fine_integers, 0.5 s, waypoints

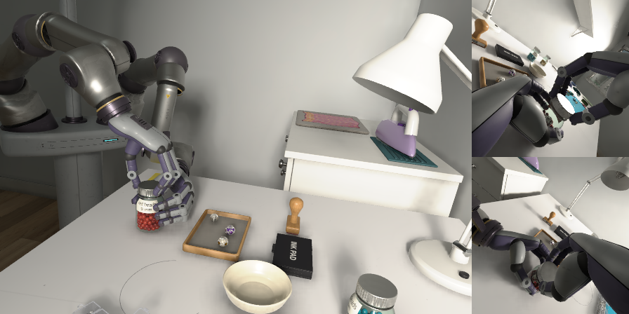R 719 -37 99, -1 -1 -100, 69 72 -1, 40, tips 17 24 137, 25 80 138, 5 82 138, -14 76 134. L 725 -39 54, 30 -93 -20, -95 -31 2, 47, tips 17 -18 137, 25 -81 138, 5 -82 138, -15 -85 134. Camera 1306 -309 374, -73 61 -31, 62 78 9
71857,-3657,9883,-11751,-29078,120,4026,1664,2425,13668,2511,8033,13785,550,8168,13804,-1399,7570,13383,72453,-3938,5404,16123,-11422,12993,4715,1651,-1799,13673,2515,-8080,13782,550,-8247,13798,-1484,-8507,13359

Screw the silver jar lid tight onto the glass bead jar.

71963,-3921,9808,-18794,-25211,87,2526,1856,5503,12676,2312,6150,13295,550,6872,13415,-1419,7490,13385,72424,-3975,5301,16136,-11452,12994,3244,1632,-5421,12750,2420,-6031,13288,550,-6882,13385,-1485,-7917,13260
